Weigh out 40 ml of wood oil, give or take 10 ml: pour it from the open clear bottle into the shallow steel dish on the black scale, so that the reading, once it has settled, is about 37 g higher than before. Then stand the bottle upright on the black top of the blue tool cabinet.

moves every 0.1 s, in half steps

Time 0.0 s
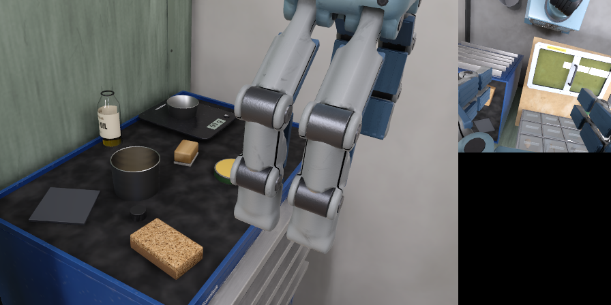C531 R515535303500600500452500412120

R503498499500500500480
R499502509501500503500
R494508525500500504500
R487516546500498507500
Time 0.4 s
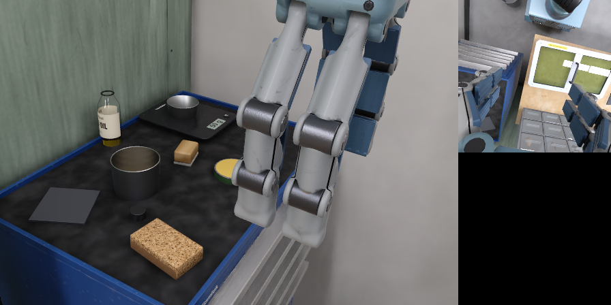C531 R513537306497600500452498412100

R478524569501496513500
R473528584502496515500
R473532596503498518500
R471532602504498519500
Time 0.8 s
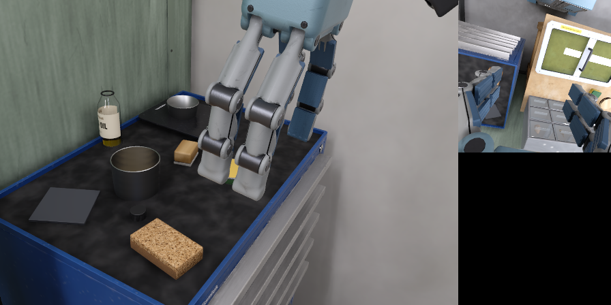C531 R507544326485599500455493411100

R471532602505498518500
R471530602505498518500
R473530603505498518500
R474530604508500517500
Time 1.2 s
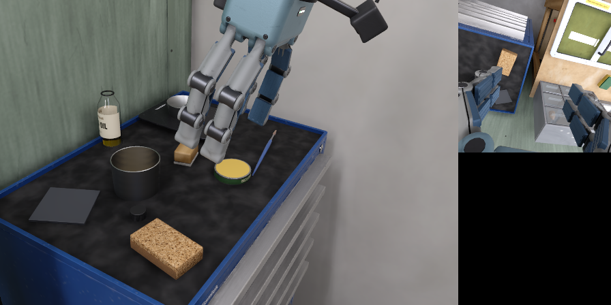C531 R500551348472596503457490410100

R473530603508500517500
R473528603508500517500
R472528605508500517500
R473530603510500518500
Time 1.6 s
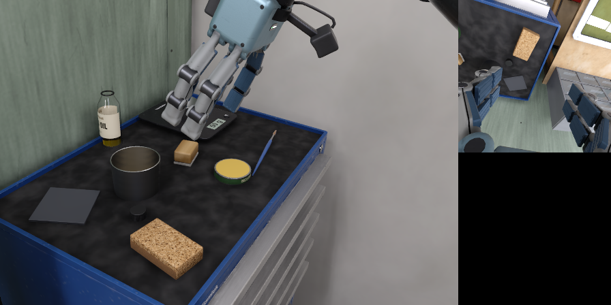C531 R493557371461592508459490409100

R473530603511502516500
R474530602511502516500
R471530602511502516500
R471530602511504516500
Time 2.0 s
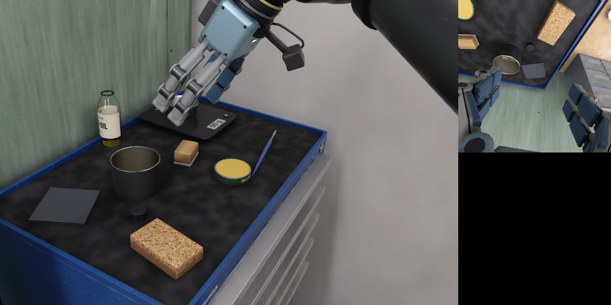C531 R487564394450585515459491409100

R469530601511504516500
R469532601512504515500
R467534602512504515500
R466534599512504515500
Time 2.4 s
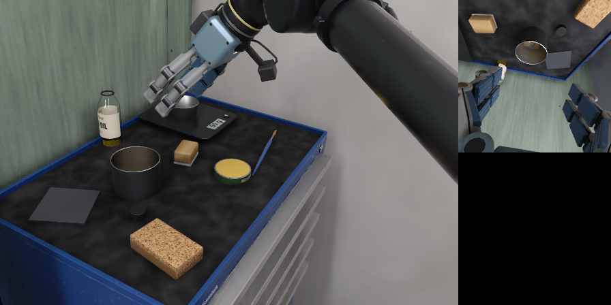C531 R480572416442578522457494410100

R464536598512506515500
R461538596513506513500
R457540594513506513500
R453544589513506513500
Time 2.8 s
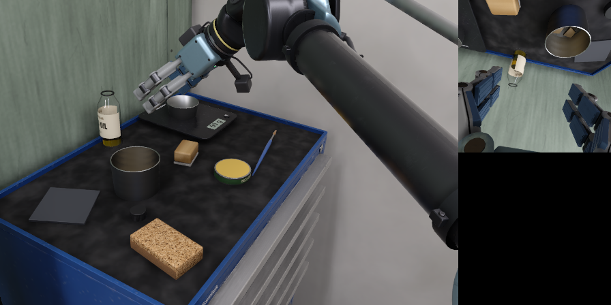C531 R471581437436570531454497411100

R449548584512506510500
R448548576509504508500
R448548564506504506500
R454544547
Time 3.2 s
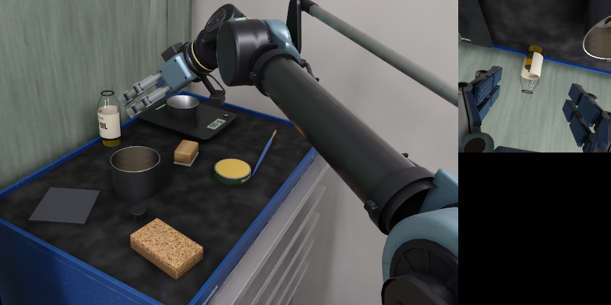C531 R460592453433565537452500413100

R463532529
R478518512502500501500
hold
R501496498
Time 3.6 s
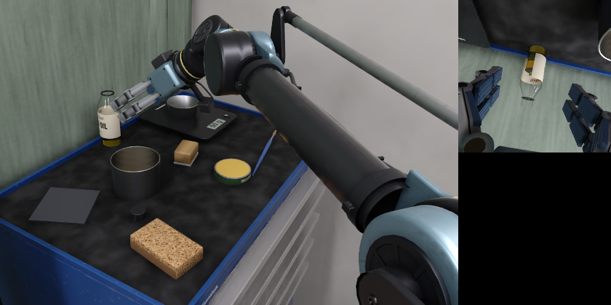C531 R456596456433564537451500413100

hold
hold
hold
hold
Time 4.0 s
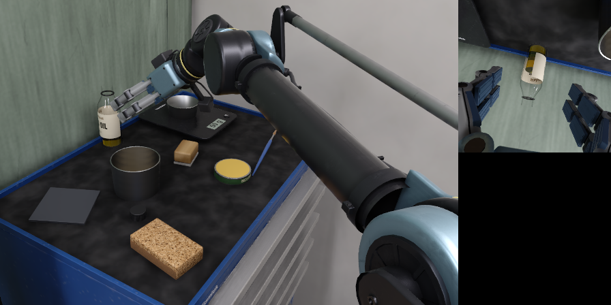C531 R456595456433564537451500413100

R504496498
hold
hold
R500498500
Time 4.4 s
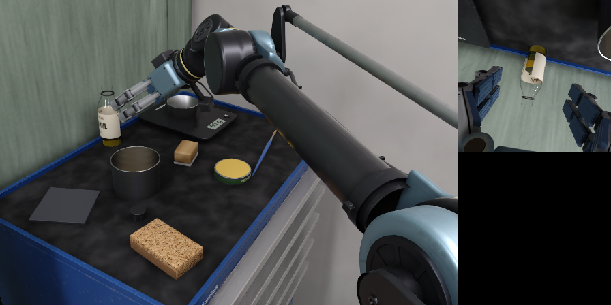C531 R456595456433564537451500413100

R494506506
R482516514
R466530524
R453542530
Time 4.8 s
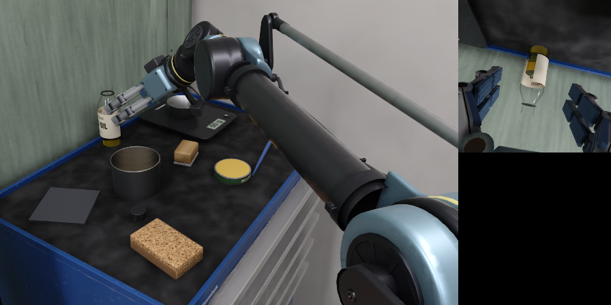C531 R450600460433564537451500413100

R448548531
R448550531500502500489
R458542526
R467532519500500500476
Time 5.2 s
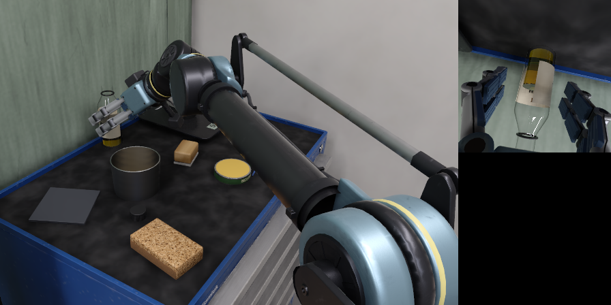C531 R439611466433564538451500413086

R477520514
R484516511
R492506505
R500500500
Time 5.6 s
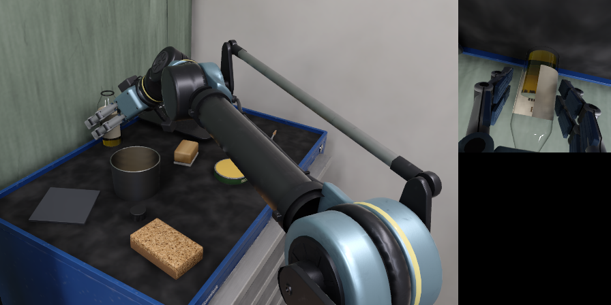C531 R436614468433565537451500413072

hold
R503498499502500501464
hold
R503496499500500500500
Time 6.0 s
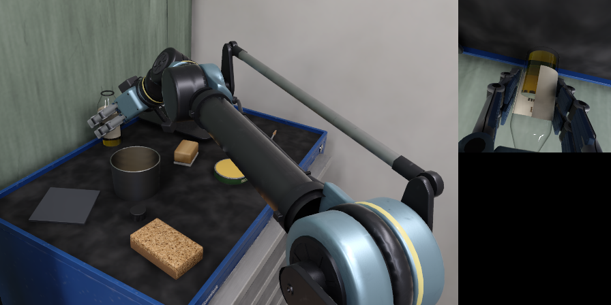C531 R436614468433564538451500413048

hold
hold
hold
hold
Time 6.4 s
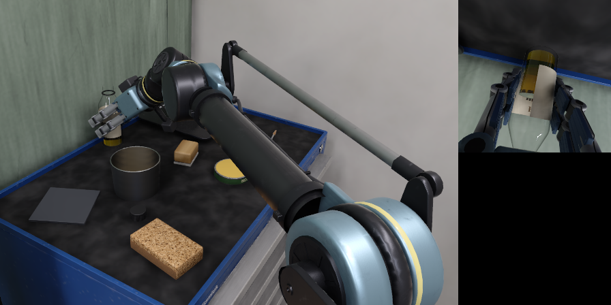C531 R436614468433564538451500413048

hold
R503482499497502501500
R504470500494504501500
R508470503489508503500
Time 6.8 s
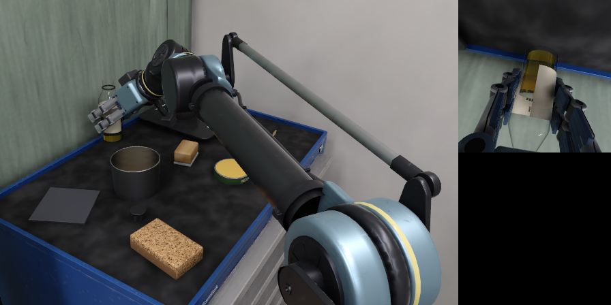C531 R436610468434565537449497414048

R508476505481512504500
R510478506474516507500
R511480509470520510500
R512482510470522510500
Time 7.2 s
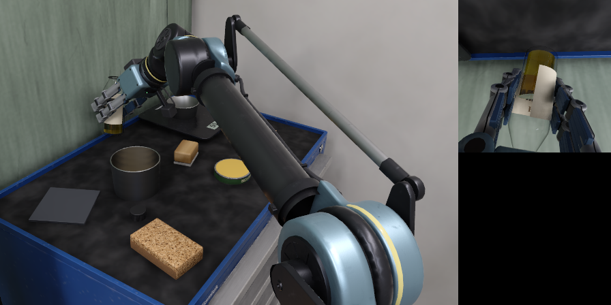C531 R438606470435569532439477424048

R513486513472520511500
R516488515473520513500
R518492516472520515500
R520492517472520515500
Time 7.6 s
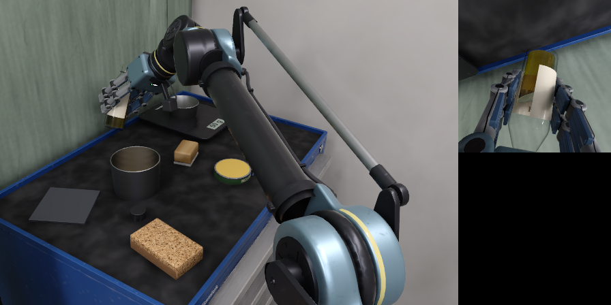C531 R441605474433569527432456442048

R522494518472520515500
R522494521473520516500
R523496524474520519500
R526498526476520520500
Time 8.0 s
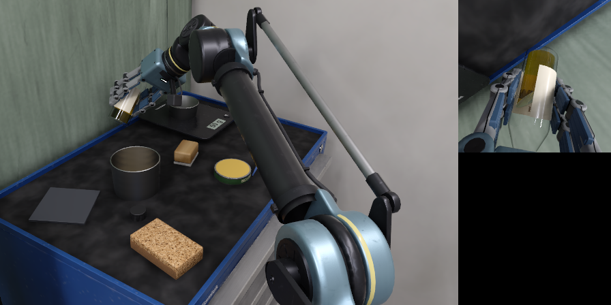C531 R446604479428565524431437463048

R525500525476520520500
R525500525476520520500
R526500526477520521500
R526502526478520524500
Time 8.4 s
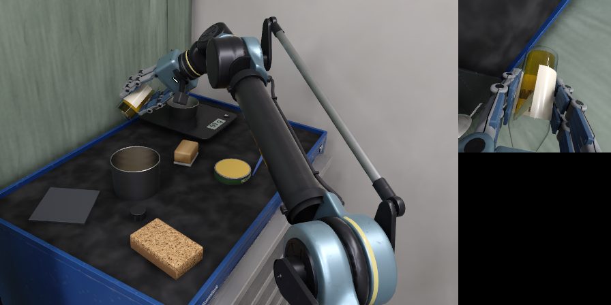C531 R450605485422558524438423486048

R525502525478520524500
R524500522482518522500
R517500518487516518500
R513498513490512512500
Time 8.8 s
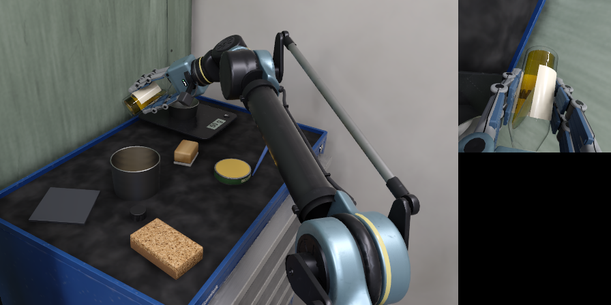C531 R454606490417549527450414504048

R509498508492508509500
R508498503497504505500
hold
hold
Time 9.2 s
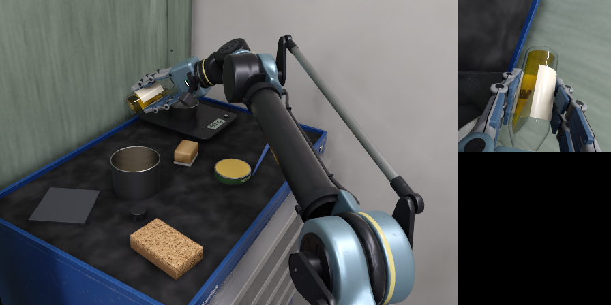C531 R455606491417547528453412508048

R501496498
hold
hold
hold
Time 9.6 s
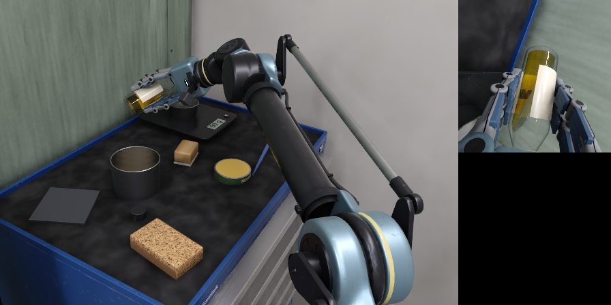C531 R455606491417547528453412508048

hold
hold
hold
hold
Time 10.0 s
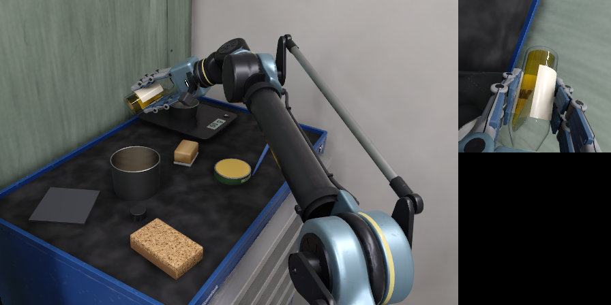C531 R455606491417547528453412508048

R501496498495500508500
R499496497489500514500
R499496497488500516500
R499494497489500517500
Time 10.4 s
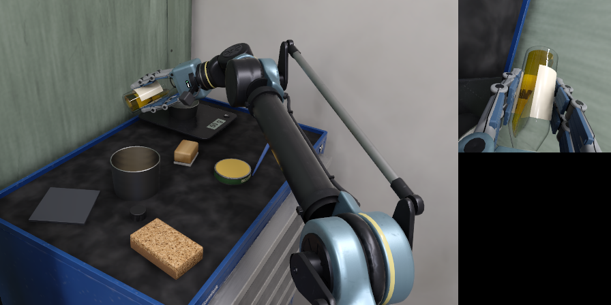C531 R455605490412541525461409514048

R501494498489500517500
R501494498488500516500
R503492499488500516500
R503490499490500515500
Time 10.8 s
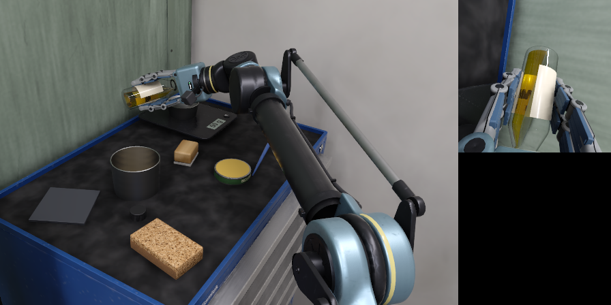C531 R455604490408532522473407523048

R504490498491500514500
R504490498493500512500
R504490500494500510500
R503490499495500508500
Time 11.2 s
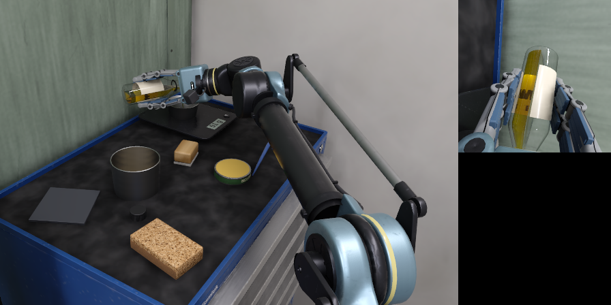C531 R455603491406526520480406528048

R503492499497500505500
R503494499498500503500
hold
hold
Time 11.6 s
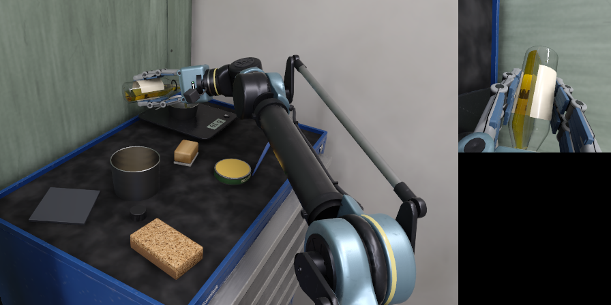C531 R455602491405524520482406529048

hold
hold
hold
hold
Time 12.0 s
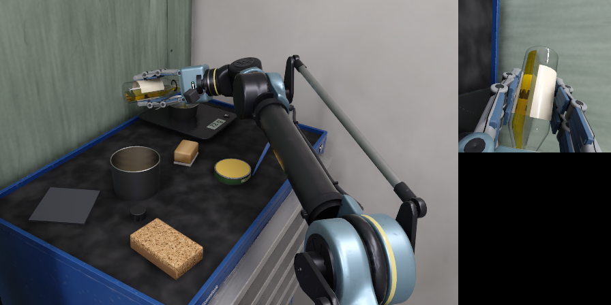C531 R455602491405524520482406529048

hold
hold
hold
hold
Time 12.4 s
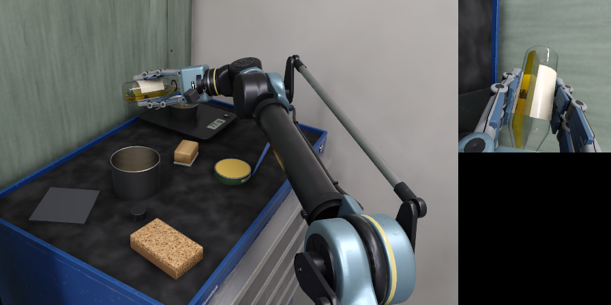C531 R455602491405524520482406529048

hold
hold
hold
hold
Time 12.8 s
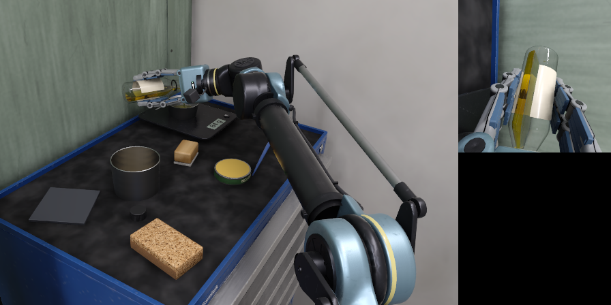C531 R455602491405524520482406529048

hold
hold
R502500497503500495500
R502504497506500490500
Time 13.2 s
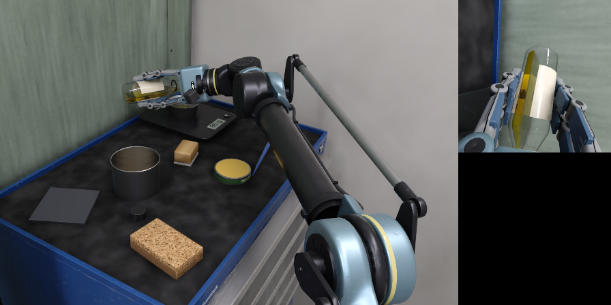C531 R455603490406526520480406528047

R501508498512500484500
R503510499516500479500
R503506499519500474500
R504502498520500472500
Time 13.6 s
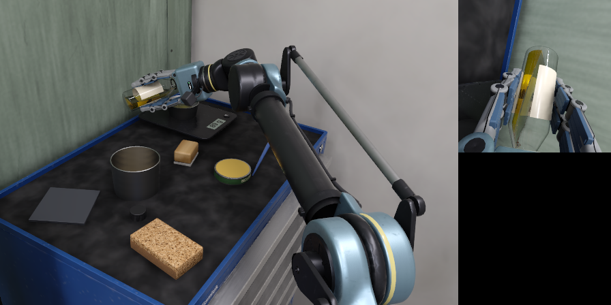C531 R455605490411539524464408516047

R502500497520498472500
R500498493520494472500
R492498486519490474500
R486494477519484477500
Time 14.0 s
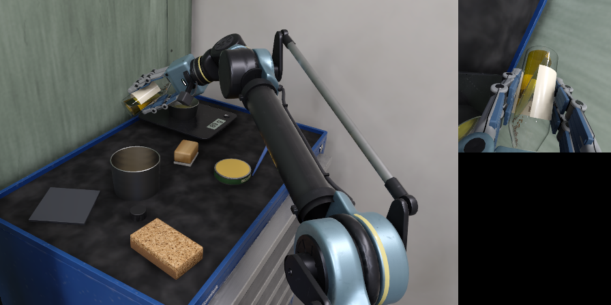C531 R453605488419552526446416500047

R481492474521480478500
R479494473521480478500
R480494471520482480500
R482492472522482481500
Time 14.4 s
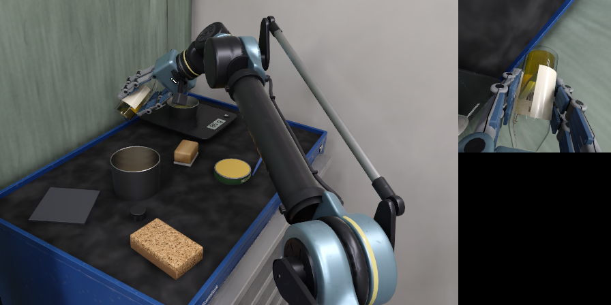C531 R449604483424561524435428478047

R482492472522480481500
R479496473523480482500
R481496474525480483500
R481496474525480483500
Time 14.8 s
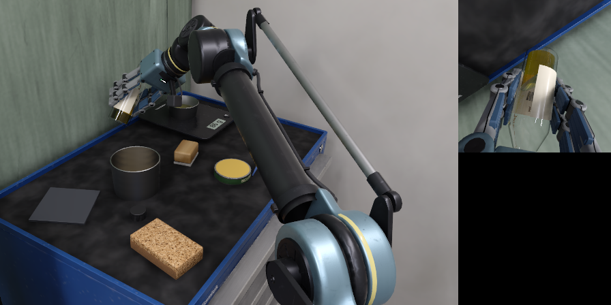C531 R444604477430567524431443456047

R483498475525482483500
R486498477526482485500
R487502480526480485500
R486504482527480487500
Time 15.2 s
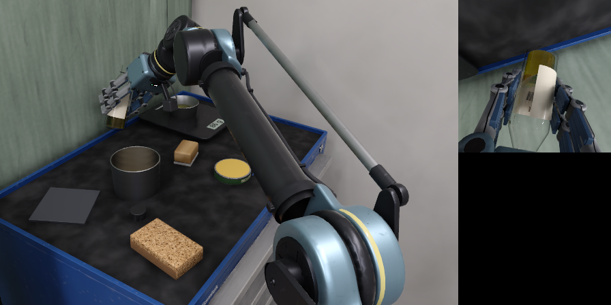C531 R440605473434570528433462436047

R487504483526480488500
R489504484528480489500
R490508486528482489500
R492508486527482491500
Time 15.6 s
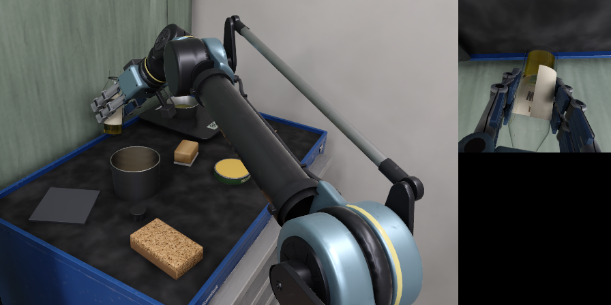C531 R437607470435568533441483421047

R495510490526482493500
R497512493524484496500
R497514493518488497500
R499516494511492497500
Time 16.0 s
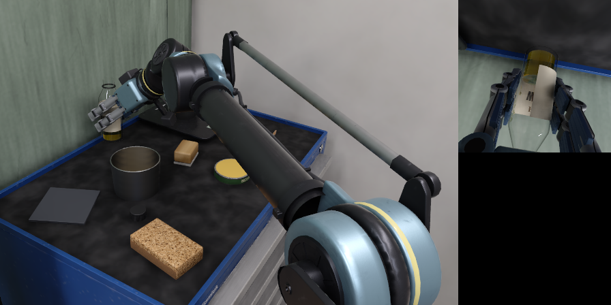C531 R436611468433565537450498414047

R500516496507496497500
R501514498503498499500
R501508498
hold
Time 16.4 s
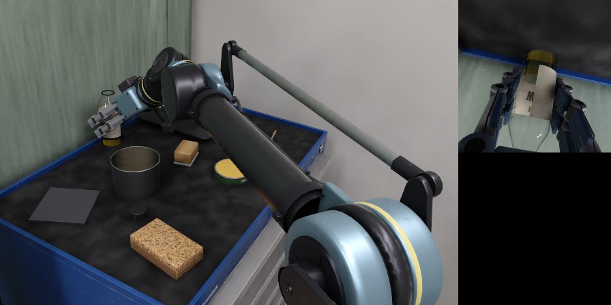C531 R436614468433564537451500413047

hold
hold
R503498499500500500522
hold
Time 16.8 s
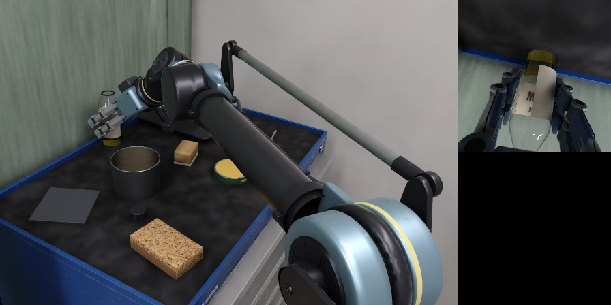C531 R436614468433564537451500413055

hold
hold
R508490495500500500530
R518482490
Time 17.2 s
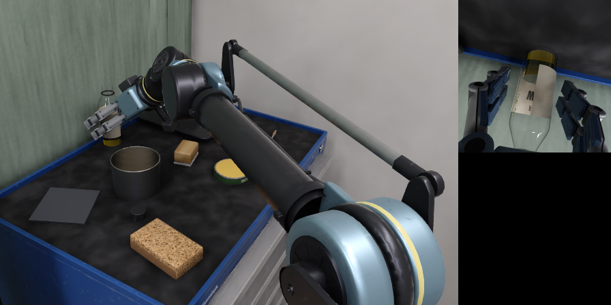C531 R437613467433565537451500413091

R531468484
R543454477
R552440469
R559430466
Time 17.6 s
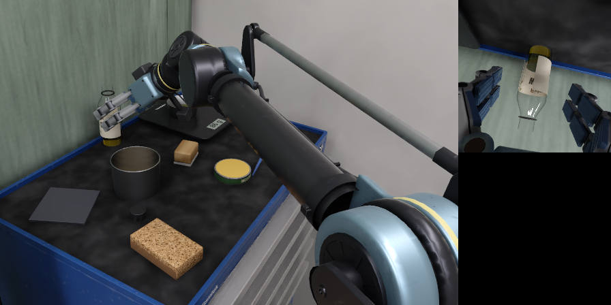C531 R446603462433564537451500413100

R561424467
R560420469
R551422471
R545426474
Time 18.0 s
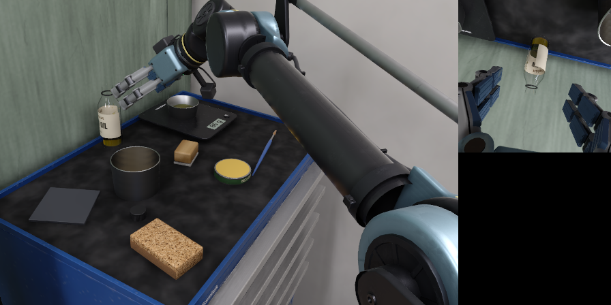C531 R458586456433565537451500413100

R537438478
R527454484
R514474492
R507488497
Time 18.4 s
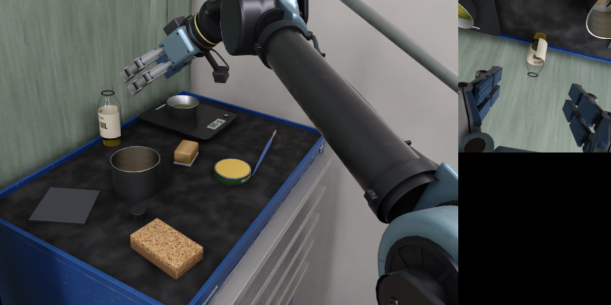C531 R462578453433565537451500413100

hold
hold
hold
hold
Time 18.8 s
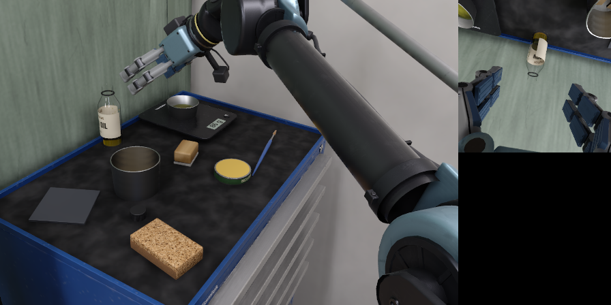C531 R462578453433565537451500413100

hold
hold
hold
hold
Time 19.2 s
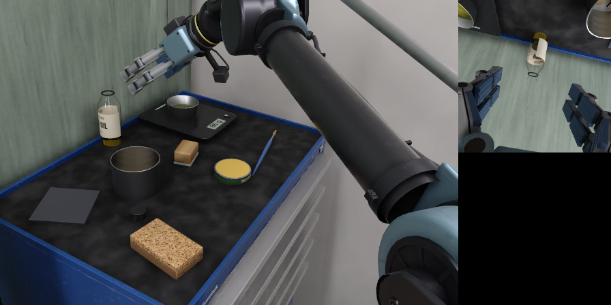C531 R462578453433565537451500413100

hold
hold
hold
hold
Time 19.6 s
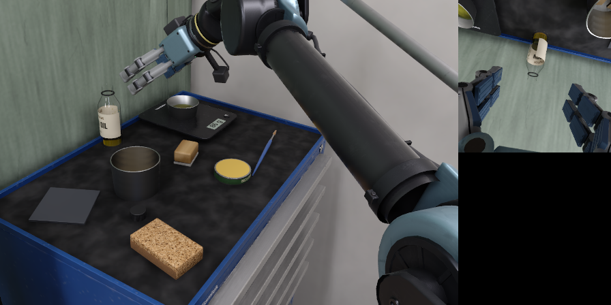C531 R462578453433565537451500413100

hold
hold
hold
hold
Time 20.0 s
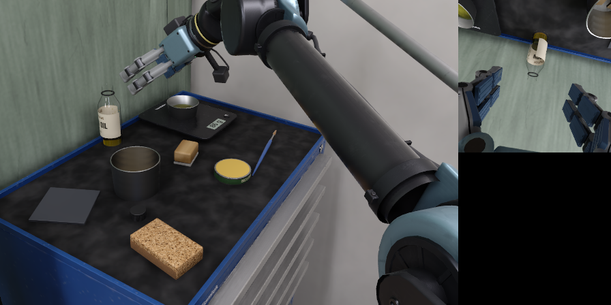C531 R462578453433565537451500413100

done
